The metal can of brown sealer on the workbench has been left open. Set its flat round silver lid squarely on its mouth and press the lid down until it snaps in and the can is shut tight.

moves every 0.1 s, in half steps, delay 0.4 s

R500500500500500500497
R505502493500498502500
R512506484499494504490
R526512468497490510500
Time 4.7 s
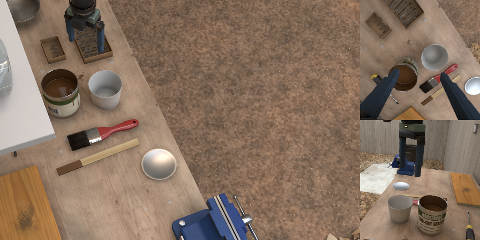C557 R461820516500600500593500464080e445769588

R542520450498484518489
R552526438499478522500
R557526432497476525488e522500410
R559526429495476525500e528510405
R561528427495474525490
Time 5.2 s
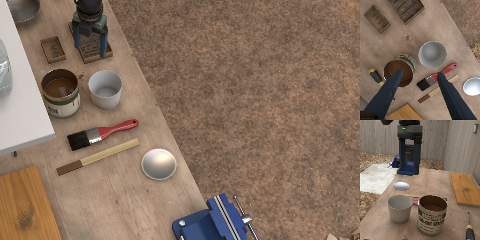C557 R467822509492600499596508472056e447768580

R559526427497474525500
R559526429497476525489
R556532434495476523500
R552542436495474525492
R547554441497474525500e560518433
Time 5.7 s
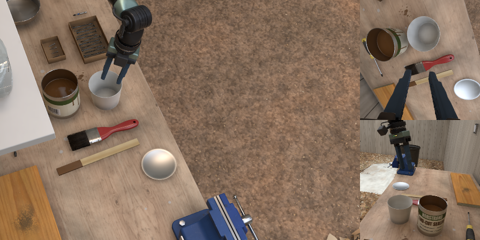C557 R484830489469595492595530495034e456769553

R539566448497476523493e555526442
R536574453495474523500e552534449
R536578455495474525494e556542450
R536576455497476525500e560546453
R538572452497476525500e565546459
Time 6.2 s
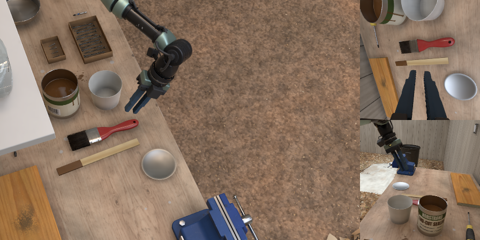C557 R496841473453586482586550513008e470772536

R540566450497476523500
R542558450497476521500
R535544459496480517500
R525528472497488510500
R512514486499494506500
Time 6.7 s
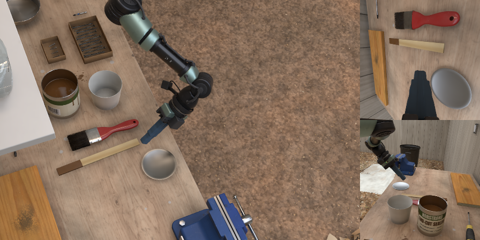C557 R508863458439571465564570531000e491786520

R503506495
hold
hold
R498502500
R499514496
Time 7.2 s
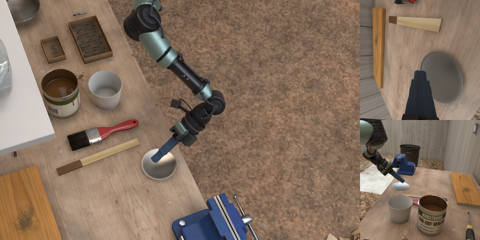C557 R514870452436564457553577536000e501793517

R499528494
R499530494
R501524496
R508514501
R517510508
R532510514e518500498
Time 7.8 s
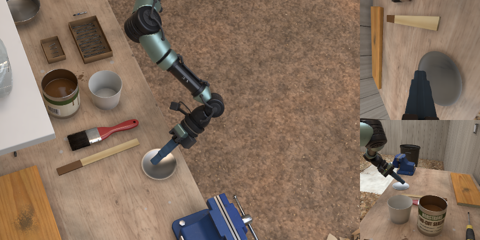C557 R514874451436564457553577536000e502797517

R545510520e526500497
R550510524e530504496
R547510522
R537510517
R526510513
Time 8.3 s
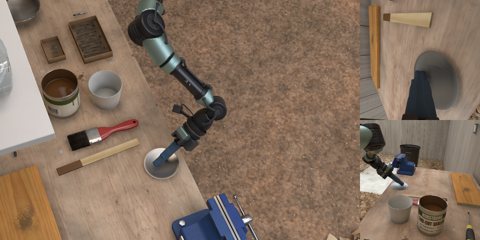C557 R518876452436563457553578535000e506798516

R515510508
hold
hold
R507502505
R509494507
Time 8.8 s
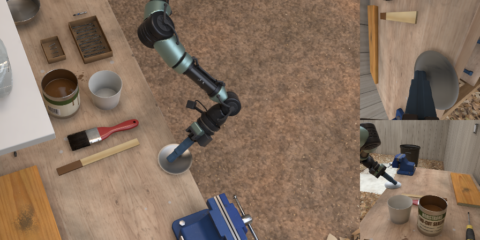C557 R526876456435563457552578535000e511799516

R515488510497500506500
R526482515490500515500
R539484523485500522500
R546488526481500527510
R544494526480500531508
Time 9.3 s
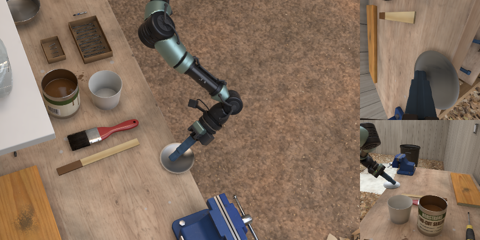C557 R528876457436564457553577536000e511798516

R542500527480500531512
R538506525480500529500
R533510522480500529513
R524518517482500529500
R515524510481500527505
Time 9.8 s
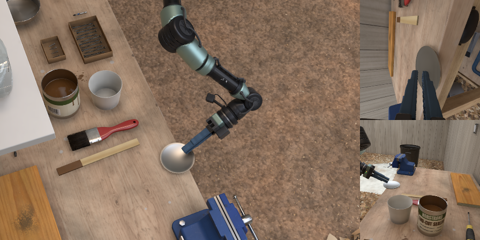C557 R539872463423538448531593522006e532806518

R506524503485500522500
R502520502490498515500
R500510500495498509500
hold
hold
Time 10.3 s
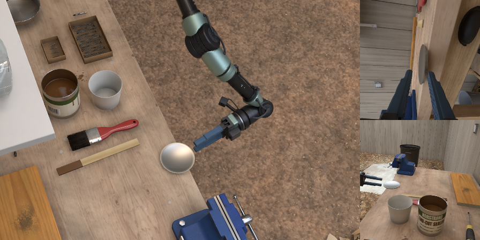C557 R546877468417506445505600503029e549825530

hold
R489500493
R480500487500500498495
R480500485
R484498488500500500491
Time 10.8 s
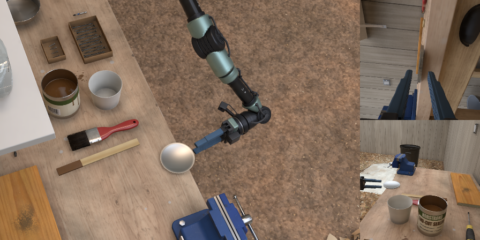C557 R546878468417500444500600500029e551828533

R489498493
R495500497
hold
hold
R500500500500500500479
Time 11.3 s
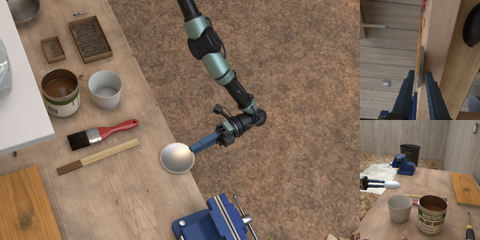C557 R541878465417500444500600500020e548827530

hold
hold
hold
hold
hold
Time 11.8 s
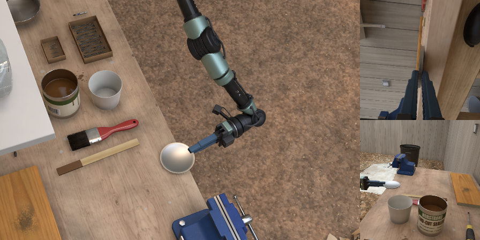C557 R541878465417500444500600500006e548827530

R500498500
R500490500e498494500
R500478500e498482502
R498470500e500470502
R500462500e500460500
R500452500e497452494
R500448500e495450493
R500452500e497454496
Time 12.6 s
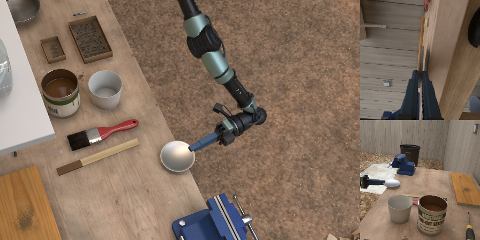C557 R541874465417500444500600500005e547823530

R500458500e500458500
R500460500e500460500
R500462500e502464502
R500462500e502462502
R500460502e500460500
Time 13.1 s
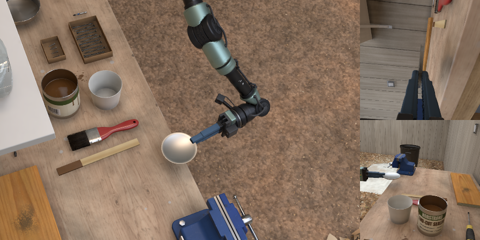C557 R541861465417500444500600500005e546810529

R500458500e500458500
R500458500e500458500
R500460500e500460500
R500460500e500462500
R500462500e502462502
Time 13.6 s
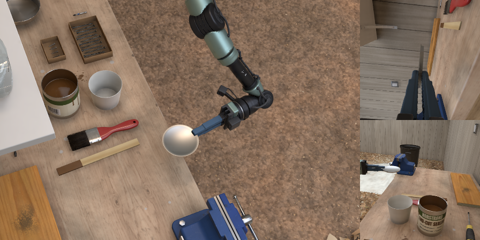C557 R541850465417500444500600500005e546801529

R500462500e500462502
R500460500e500460500
R498460500e500462500
R500462500e503464504
R500468500e507468509
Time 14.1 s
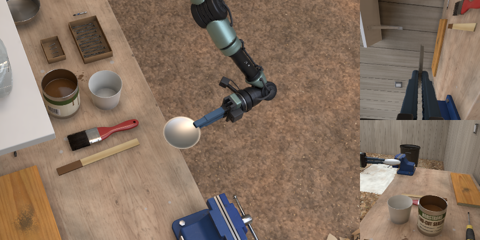C557 R541838465417500444500600500005e546787529

R500478502e507476507
R500488500e502488502
hold
R500498500
hold
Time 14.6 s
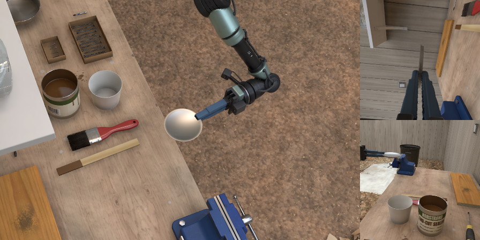C557 R541829465417500444500600500005e547779530

hold
R486500504500504500500
R471502510500510498500
R444506520499518496500
R421508531501524496500e456486476
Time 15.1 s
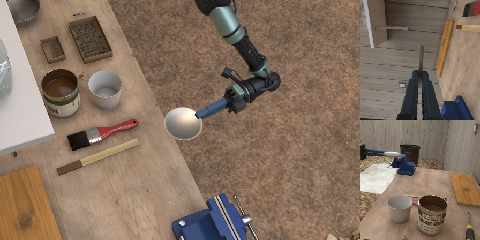C557 R541828465417500444500600500005e547777530

R410510534501528494500e456478474
R404510537501530494500e456478474
R404510537501532494500e453480478
R404510537501532494500e447486483
R404512539501532494500e440490486
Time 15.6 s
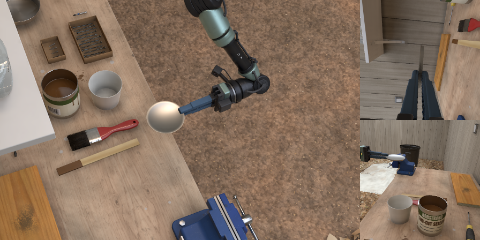C557 R527830470410503457503600501005e540776526

R402512539501532494500e434494489
R404510537501532494500e432496493
R406510537501530494500e435496497
R408512539501530494500e436496501
R410512538501530494500e438498504
